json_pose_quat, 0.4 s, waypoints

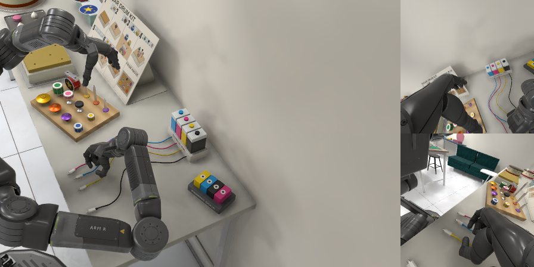R 389 -122 50, -34 2 -94, 7 100 0, 11, tips 17 29 106, 18 65 107, 6 43 74, -10 40 66, -22 39 60. L 500 -69 362, 0 0 -100, -100 0 0, 96, tips 15 12 123, 21 -106 124, 4 -106 125, -13 -107 122, -28 -104 102. Base. Camera -129 -888 1160, 57 40 -71, 64 -77 8
{"right": {"position": [0.389, -0.122, 0.050], "rotation": [0.176, -0.035, -0.984, -0.006], "gripper": 0.011, "thumb": [0.017, 0.029, 0.106], "index": [0.018, 0.065, 0.107], "middle": [0.006, 0.043, 0.074], "ring": [-0.010, 0.040, 0.066], "little": [-0.022, 0.039, 0.060]}, "left": {"position": [0.500, -0.069, 0.362], "rotation": [0.000, -0.707, 0.707, 0.001], "gripper": 0.096, "thumb": [0.015, 0.012, 0.123], "index": [0.021, -0.106, 0.124], "middle": [0.004, -0.106, 0.125], "ring": [-0.013, -0.107, 0.122], "little": [-0.028, -0.104, 0.102]}, "base": [0.000, 0.000, 0.000]}

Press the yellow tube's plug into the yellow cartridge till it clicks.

{"right": {"position": [0.365, -0.119, 0.033], "rotation": [0.176, -0.036, -0.984, -0.007], "index": [0.018, 0.066, 0.107], "ring": [-0.010, 0.040, 0.065], "little": [-0.021, 0.039, 0.059]}, "left": {"rotation": [0.000, -0.707, 0.707, 0.000]}}
